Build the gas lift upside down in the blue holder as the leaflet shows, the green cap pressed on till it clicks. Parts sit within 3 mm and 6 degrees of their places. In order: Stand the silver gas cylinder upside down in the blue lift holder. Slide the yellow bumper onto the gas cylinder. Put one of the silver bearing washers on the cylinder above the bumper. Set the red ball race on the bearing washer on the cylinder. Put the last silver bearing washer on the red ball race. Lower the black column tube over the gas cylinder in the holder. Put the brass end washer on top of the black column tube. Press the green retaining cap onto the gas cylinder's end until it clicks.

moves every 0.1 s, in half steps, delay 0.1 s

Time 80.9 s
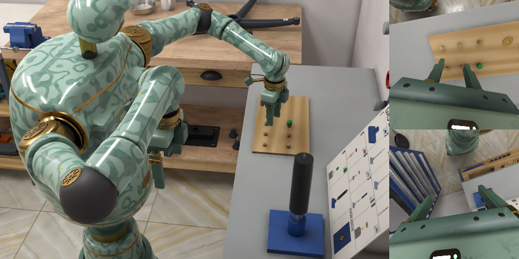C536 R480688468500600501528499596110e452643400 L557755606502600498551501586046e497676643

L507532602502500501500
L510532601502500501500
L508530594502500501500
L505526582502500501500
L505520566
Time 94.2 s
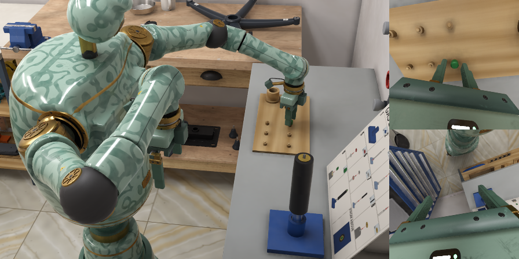C536 R480688468500600501528499596110e452643401 L574769619500600500550500587035e509686629

hold
hold
L500500500501500498465
hold
hold
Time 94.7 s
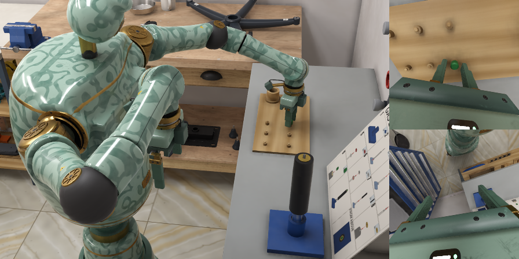C536 R480688468500600501528499596110e452643401 L575770619500600500550499587018e509686629

hold
L497498500
L499490502
L500480500
L498474499
L498474499
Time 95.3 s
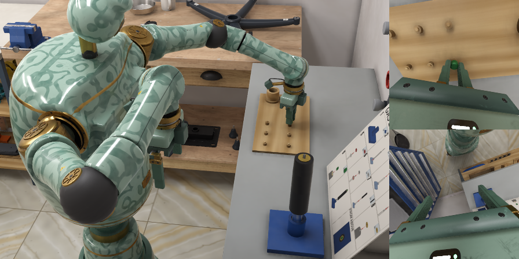C536 R480688468500600501528499596110e452643401 L575767619501600500550499587018e508684631

L499482502
hold
hold
hold
L498488480
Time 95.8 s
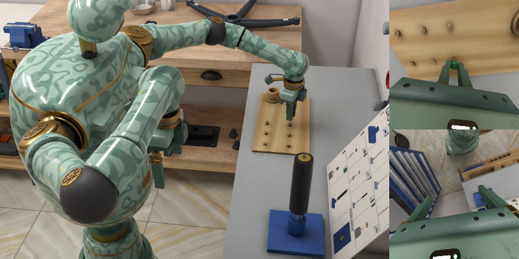C536 R480688468500600501528499596110e452643401 L574764619500600500550499587018e508683631

L496474461
L495460444
L492452431
L491446423
L492442416
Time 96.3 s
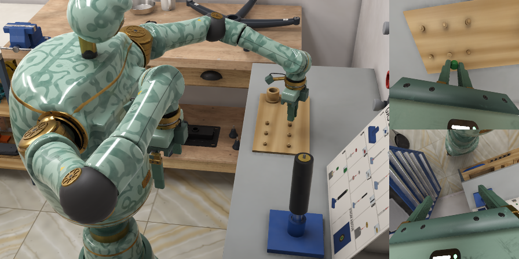C536 R480688468500600501528499596110e452643401 L573753603501600501550499587018e509679631

L490440411
L490440411e522472477
L491442410e524470471
L491444410e526472465
L490444409
